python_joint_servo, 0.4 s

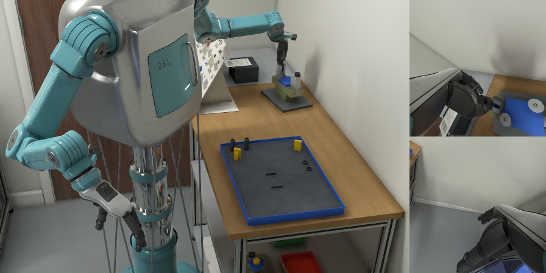R joints -22 29 46 124 53 -83 -15, 287 -482 1093, 0 0 -100, 100 0 0, 96, tips 15 -12 123, 21 106 124, 4 106 125. L joints -24 42 52 74 14 -70 57, 123 783 1007, 0 0 -100, 18 -98 0, 26, tips 15 -26 124, 23 -67 125, 7 -67 125. Torso joints 514. Base. Camera 910 -1150 1888, -44 73 -52, 86 51 -1
right.servo_j([-0.388, 0.504, 0.801, 2.157, 0.922, -1.448, -0.262])
right.gripper.move(0.096)
right.move_thumb(0.015, -0.012, 0.123)
right.move_index(0.021, 0.106, 0.124)
right.move_middle(0.004, 0.106, 0.125)
left.servo_j([-0.411, 0.727, 0.899, 1.300, 0.245, -1.216, 1.003])
left.gripper.move(0.026)
left.move_thumb(0.015, -0.026, 0.124)
left.move_index(0.023, -0.067, 0.125)
left.move_middle(0.007, -0.067, 0.125)
torso.move(0.514)
base.move(0.000, 0.000, 0.000)

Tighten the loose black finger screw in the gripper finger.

left.servo_j([-0.427, 0.726, 0.907, 1.305, 0.270, -1.194, 0.972])
left.gripper.move(0.017)
left.move_thumb(0.015, -0.031, 0.124)
left.move_index(0.024, -0.063, 0.125)
left.move_middle(0.007, -0.063, 0.125)
